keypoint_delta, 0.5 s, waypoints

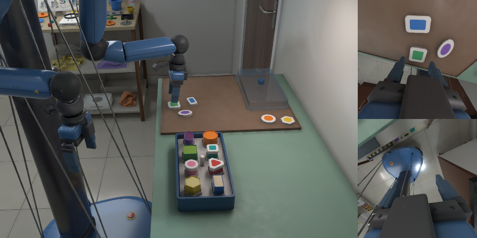R -290 627 751, 0 100 0, -23 0 -97, 94. L -44 729 1254, -14 99 -3, 16 0 -99, 63. Base. Camera 793, -2 56 83, 100 3 0

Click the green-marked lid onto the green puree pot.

R500500500 L500541500499501500500501500 B500500500
